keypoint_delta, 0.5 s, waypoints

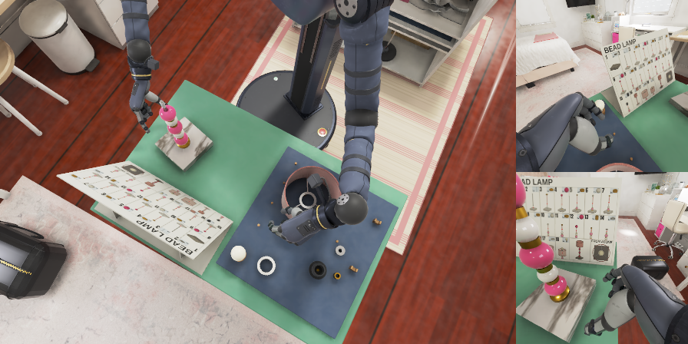R -334 1012 502, 44 82 -37, -64 0 -77, 59, tips 15 -4 125, 15 97 125, 6 43 75, -10 41 66, -22 39 59. L 60 895 150, -36 86 36, 71 0 70, 18, tips 15 -23 125, 15 -70 126, 6 -43 75, -10 -40 66, -22 -39 59. Base. Camera 1081, 0 95 30, 100 0 0

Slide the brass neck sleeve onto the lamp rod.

R500500500497500497502500504t500500500i500499500m500500500r500500500l500500500 L660572416461501463490501454t500500500i500500500m500500500r500500500l500499499 B500500500
